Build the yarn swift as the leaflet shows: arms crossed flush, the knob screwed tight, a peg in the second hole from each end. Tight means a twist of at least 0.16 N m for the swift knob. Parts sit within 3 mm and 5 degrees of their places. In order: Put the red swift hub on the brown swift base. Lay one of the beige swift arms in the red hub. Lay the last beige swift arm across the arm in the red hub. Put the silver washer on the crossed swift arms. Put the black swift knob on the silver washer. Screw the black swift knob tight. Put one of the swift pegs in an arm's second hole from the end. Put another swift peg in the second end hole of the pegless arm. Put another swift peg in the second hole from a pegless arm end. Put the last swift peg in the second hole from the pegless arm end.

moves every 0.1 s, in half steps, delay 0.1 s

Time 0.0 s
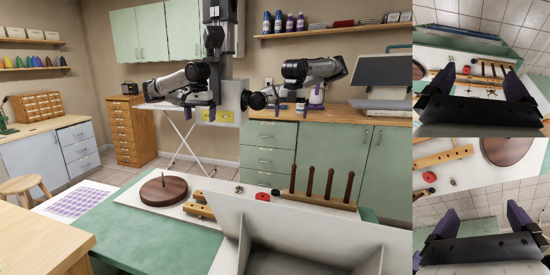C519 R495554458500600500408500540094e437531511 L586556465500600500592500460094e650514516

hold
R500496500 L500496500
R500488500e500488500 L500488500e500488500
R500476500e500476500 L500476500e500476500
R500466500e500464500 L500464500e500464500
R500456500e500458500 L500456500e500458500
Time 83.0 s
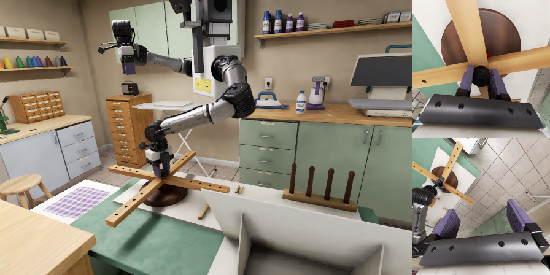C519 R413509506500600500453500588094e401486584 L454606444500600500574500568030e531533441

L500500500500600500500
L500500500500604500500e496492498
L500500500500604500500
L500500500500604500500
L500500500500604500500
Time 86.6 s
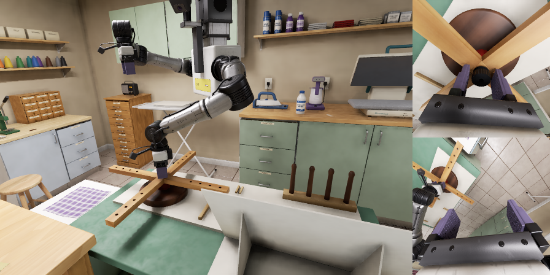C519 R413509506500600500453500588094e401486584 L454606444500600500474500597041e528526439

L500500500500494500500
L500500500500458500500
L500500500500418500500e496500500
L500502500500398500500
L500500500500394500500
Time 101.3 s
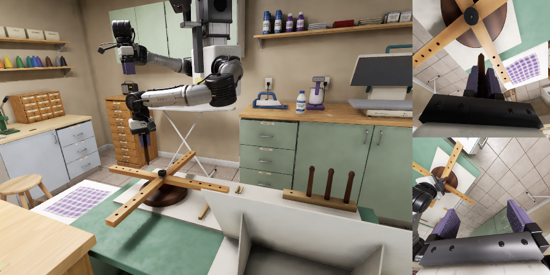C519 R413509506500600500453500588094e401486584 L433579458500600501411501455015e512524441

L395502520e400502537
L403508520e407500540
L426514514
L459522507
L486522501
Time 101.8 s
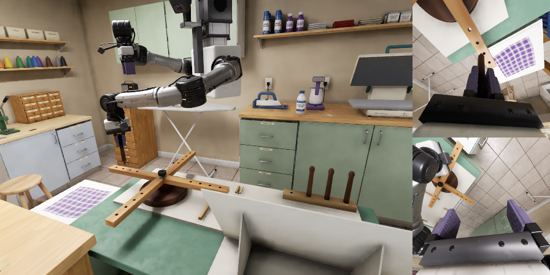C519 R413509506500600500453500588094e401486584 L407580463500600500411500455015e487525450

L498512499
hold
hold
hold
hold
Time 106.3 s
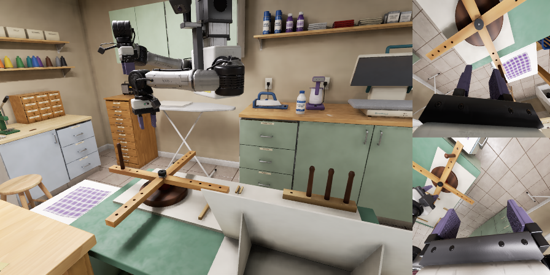C519 R413509506500600500453500588094e401486584 L445559455499600500412499452036e525515438

L606520478501498498500
L605518475500498500500
L605518475500496500500
L606520478
L606520478501498498500
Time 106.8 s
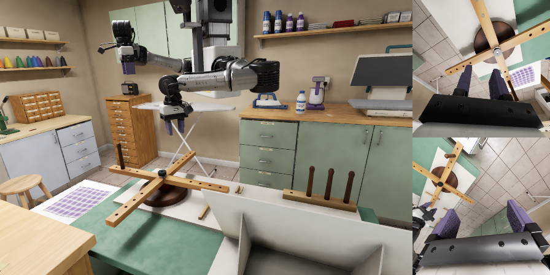C519 R413509506500600500453500588094e401486584 L473565449499600500414499450036e555513440

L606518478500498500500
L606518478500496500500
L606518476
L605518475500498500500
L604518477500496500500e578474557
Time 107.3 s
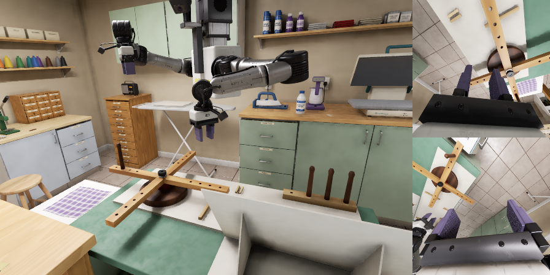C519 R413509506500600500453500588094e401486584 L502570443499600500415499448036e581507452

L604518477e575476559
L604518477501498498500e566478559
L606518478501496498500e559476559
L606518478e551480557
L606516476e548480558
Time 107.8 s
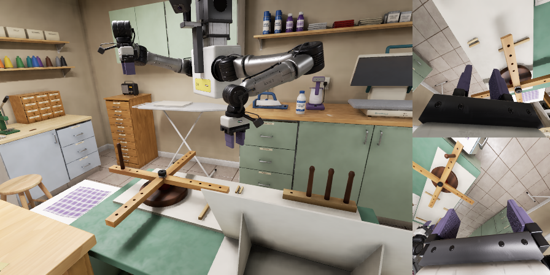C519 R413509506500600500453500588094e401486584 L530575437500600501416500445036e600500467

L604518477500498500500
L606518478500496500500
L604518477498496499500
L604518477e527498542
L604518477500498500500
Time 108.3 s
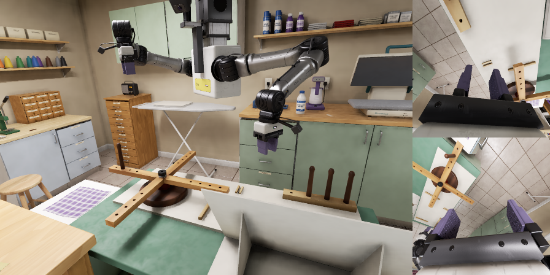C519 R413509506500600500453500588094e401486584 L558579431500600500418500443036e610495481

L606518478500496500500
L604518477
L601520478500496500500
L586522481e510520515
L561526488
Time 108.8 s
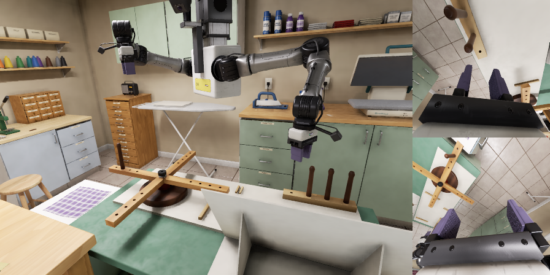C519 R413509506500600500453500588094e401486584 L586585425499600500419500441036e615497489

L533522493
L514510496
hold
hold
hold
L496522503498500499497
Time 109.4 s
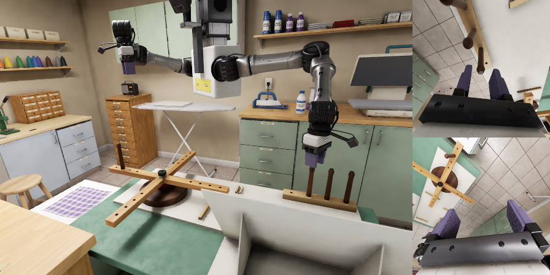C519 R413509506500600500453500588094e401486584 L595589423499600500420500441036e616500490

L494544506
L494556506
L499556502
L500546500500500500495
L500534500
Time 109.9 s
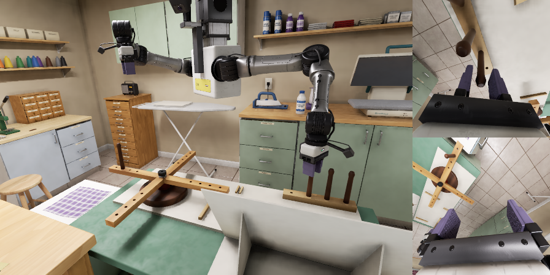C519 R413509506500600500453500588094e401486584 L594600424500600500420500441033e614504486

L500518500
hold
hold
L500498500500500500472
hold
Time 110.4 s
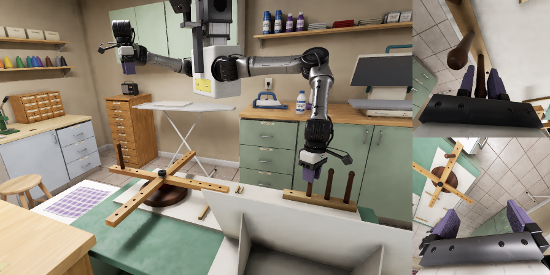C519 R413509506500600500453500588094e401486584 L594604424500600500420500441028e613506484

hold
hold
L500496500
L500476500
L500452500
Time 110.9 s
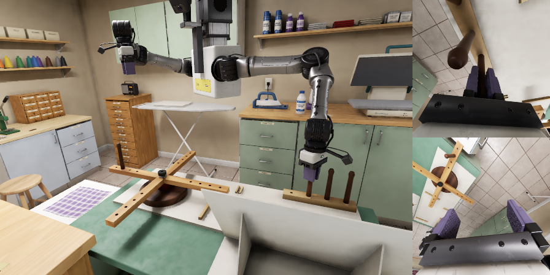C519 R413509506500600500453500588094e401486584 L594604424500600500420500441016e613506485

L492430498e512472525
L481416497
L454418493500502500500
L429432488502504501500
L407454483502506501500
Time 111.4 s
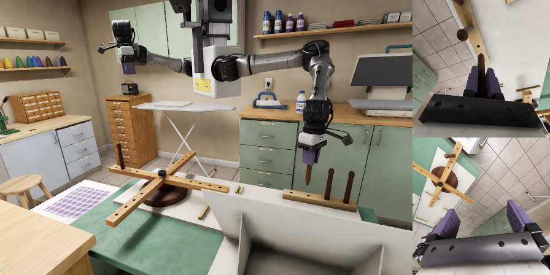C519 R413509506500600500453500588094e401486584 L590586423500600499419500441016e615498489

L396472482500508500500
L391488482500508500500e468512446
L391496482500506500500
L392500480500506500500
L392500480500508500500
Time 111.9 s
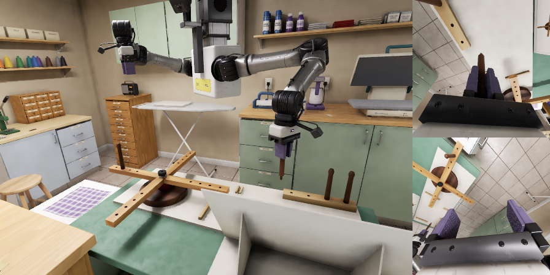C519 R413509506500600500453500588094e401486584 L563578418500600500416500446016e608497477

L391502482502508501500
L391502482502506501500
L391500482499506502500e442530443
L393500483497506501500
L394502481500506500500
